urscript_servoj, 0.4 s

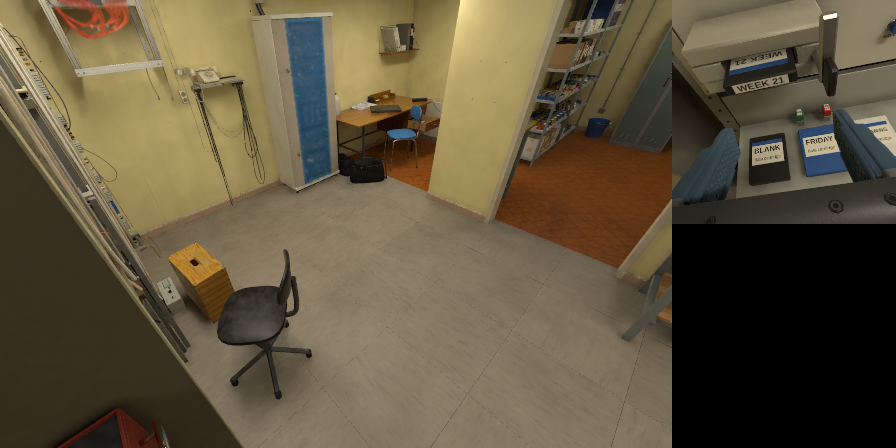R joints -4 12 21 25 66 -23 127, 579 -346 562, 20 -85 -49, -97 -24 0, 87. Torso joints 57. Base. Camera -1498 -1786 1330, 73 -34 -59, -45 -89 -5
servoj([-0.0756, 0.2095, 0.3617, 0.4281, 1.1470, -0.4041, 2.2202])
rq_move(19)
set_torso([0.057])
set_base([0.000, 0.000, 0.0000])

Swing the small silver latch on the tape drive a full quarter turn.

servoj([-0.0161, 0.2324, 0.3224, 0.4906, 0.9083, -0.4999, 2.5538])
